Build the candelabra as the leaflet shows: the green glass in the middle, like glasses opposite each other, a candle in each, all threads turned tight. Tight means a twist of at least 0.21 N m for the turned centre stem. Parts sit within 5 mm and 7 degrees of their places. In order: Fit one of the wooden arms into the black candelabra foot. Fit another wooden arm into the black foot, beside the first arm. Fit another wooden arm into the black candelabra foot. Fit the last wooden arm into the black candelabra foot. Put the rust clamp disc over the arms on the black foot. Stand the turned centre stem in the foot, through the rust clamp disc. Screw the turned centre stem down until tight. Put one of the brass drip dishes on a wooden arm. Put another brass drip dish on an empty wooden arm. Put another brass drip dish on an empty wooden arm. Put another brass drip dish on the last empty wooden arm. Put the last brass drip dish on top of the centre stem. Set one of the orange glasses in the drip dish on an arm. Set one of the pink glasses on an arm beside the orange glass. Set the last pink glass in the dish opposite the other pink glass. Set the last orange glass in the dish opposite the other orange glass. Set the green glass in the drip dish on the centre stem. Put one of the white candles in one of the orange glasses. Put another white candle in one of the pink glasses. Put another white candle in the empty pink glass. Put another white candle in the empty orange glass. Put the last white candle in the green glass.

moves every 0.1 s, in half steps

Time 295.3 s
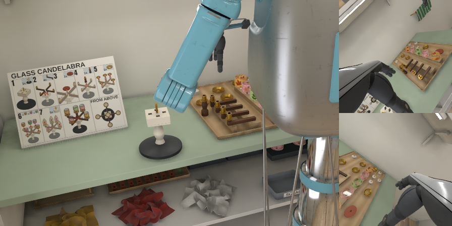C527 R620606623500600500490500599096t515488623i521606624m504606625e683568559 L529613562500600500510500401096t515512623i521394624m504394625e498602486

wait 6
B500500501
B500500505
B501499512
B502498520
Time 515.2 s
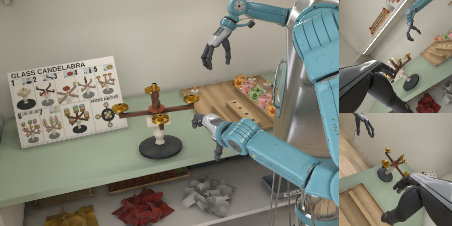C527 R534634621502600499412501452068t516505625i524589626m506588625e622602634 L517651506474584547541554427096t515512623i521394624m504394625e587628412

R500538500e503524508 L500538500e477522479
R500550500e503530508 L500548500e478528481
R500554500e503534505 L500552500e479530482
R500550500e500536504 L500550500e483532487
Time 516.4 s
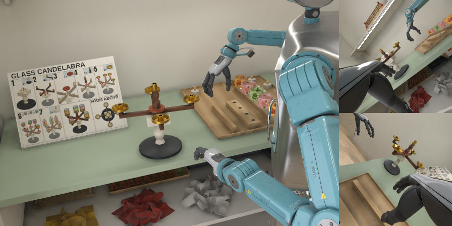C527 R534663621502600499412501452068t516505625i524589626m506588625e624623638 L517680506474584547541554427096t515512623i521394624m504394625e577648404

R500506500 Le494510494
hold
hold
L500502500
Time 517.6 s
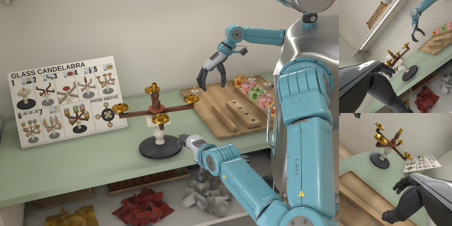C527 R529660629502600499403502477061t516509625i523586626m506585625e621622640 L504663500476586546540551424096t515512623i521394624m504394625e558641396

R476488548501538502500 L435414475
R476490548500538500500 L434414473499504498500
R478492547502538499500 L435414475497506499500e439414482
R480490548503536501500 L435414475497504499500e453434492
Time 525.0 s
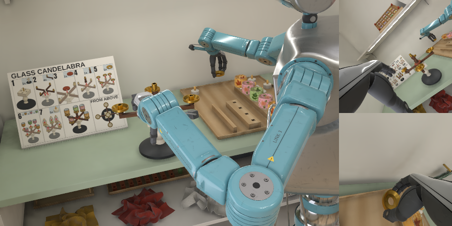C527 R537671696500600500553499585053t515513624i523581626m507581625e585630635 L476626489481588544535548419096t515512623i521394624m504394625e533617393

R419454442500464500500
R422454440498466501500
R423454437498466501500
R426454435500466500500
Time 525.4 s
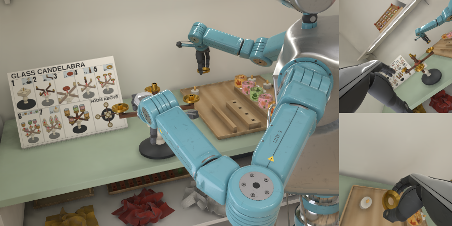C527 R519661683500600500528500596053t515512624i523581626m507581625e579630632 L476626489481588544535548419096t515512623i521394624m504394625e533617393

R429454431500466500500
R434454428498466501500e470488490
R434454425498466501500e469486491
R438456423500466500500
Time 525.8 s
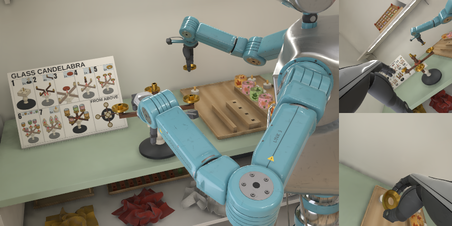C527 R504650667500600500503500600053t515512624i523581626m507581625e572627630 L476626489481588544535548419096t515512623i521394624m504394625e533617393

R441456421500466500500
R445454416498466501500
R449456414498466501500
R452458412500464500500
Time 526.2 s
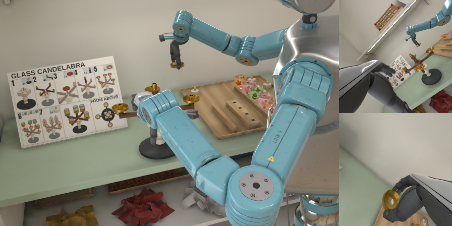C527 R492641649499600500477499597053t515512624i523581626m507581625e564625626 L476626489481588544535548419096t515512623i521394624m504394625e532617393

R454458411499464498500
R459458408499466498500
R462460406500466500500
R467462405500466500500e468482475
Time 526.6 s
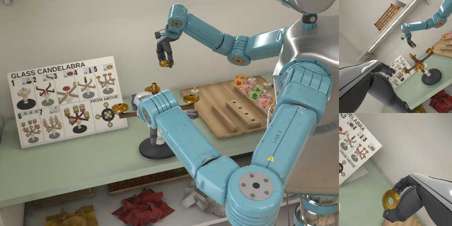C527 R483632629500600501452499588053t515512624i523581626m507581625e555623620 L476626489481588544535548419096t515512623i521394624m504394625e532617393

R470462403498466501500
R475464400498466501500
R478466398500466500500 L500500500
R483468397500466500500e471478473
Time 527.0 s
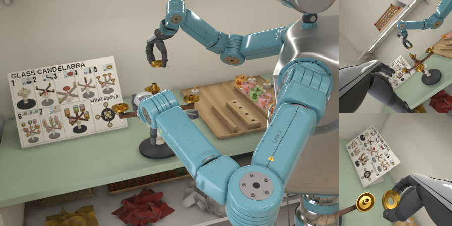C527 R477624608500600501431499573053t515512624i523581626m507581625e548619613 L476626489481588544535548419096t515512623i521394624m504394625e533617393

R487472397498464501500e475476475
R492478397498466501500e475482471
R495484394500466500500e476482473
R500494398500468500500e483474485
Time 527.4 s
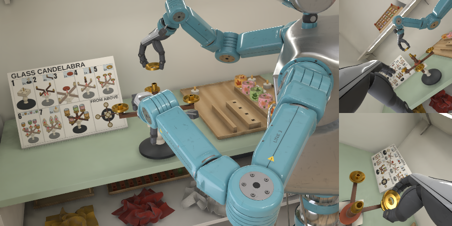C527 R475619588499600501417499555053t515512624i523581626m507581625e542615608 L476626489481588544535548419096t515512623i521394624m504394625e533617393

R503506411497472499500e492472498
R507520439497480499500e499482506
R505528466e504494510
R501520487500496500500e504498507
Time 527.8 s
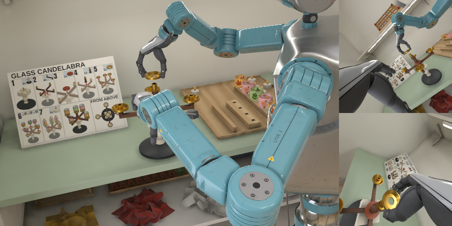C527 R476623570500600500408500539053t515512624i523581626m507581625e542611608 L476626489481588544535548419096t515512623i521394624m504394625e533617393

Re502500503
hold
hold
hold
hold
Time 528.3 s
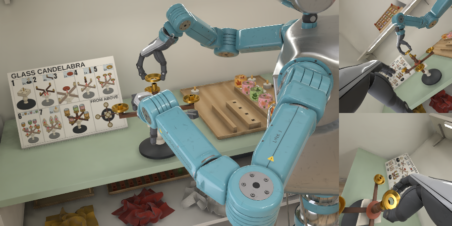C527 R476623570500600500408499538053t515512624i523581626m507581625e542611608 L476626489481588544535548419096t515512623i521394624m504394625e533617393

hold
R500502500497500499500
R499508498496500500500
R499510498496500500500e505498508
R500510500e505492511
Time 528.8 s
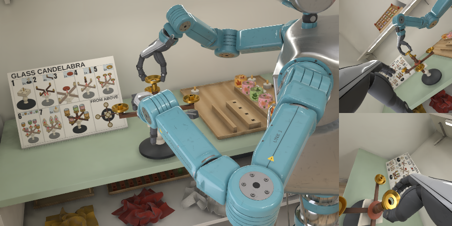C527 R476625570500600498408500538053t515512624i523581626m507581625e542611609 L476626489481588544535548419096t515512623i521394624m504394625e533617393

R500510500e504494510
R500510500e503498505
R500510500
R500510500
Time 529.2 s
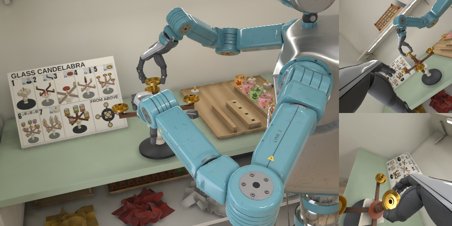C527 R476627570500600498408500538053t515512624i523581626m507581625e543610610 L476626489481588544535548419096t515512623i521394624m504394625e533616393

R500510500499500498500
R500510500
R500510500
R500510500
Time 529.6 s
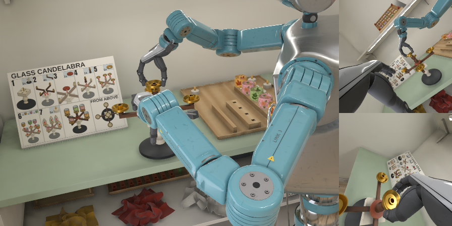C527 R476629570500600497408501538053t515512624i523581626m507581625e544612611 L476626489481588544535548419096t515512623i521394624m504394625e533617393

R500510500
R500510500
R500510500
R500508500
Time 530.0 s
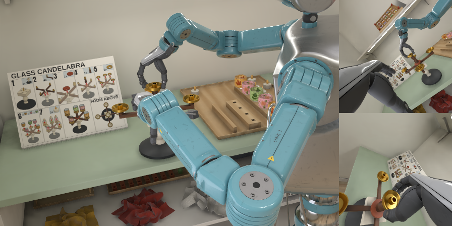C527 R476632570500600497408501538053t515512624i523581626m507581625e544613611 L476626489481588544535548419096t515512623i521394624m504394625e533617393

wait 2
Rt500505500i500498500m500498500
Rt500501500i500499500m500499500
Rt500499500i500501500m500501500
Rt500499500i500502500m500502500
Rt500498500i500503500m500502500
Rt500497500i500503500m500503500
Rt500494500i500505500m500505500
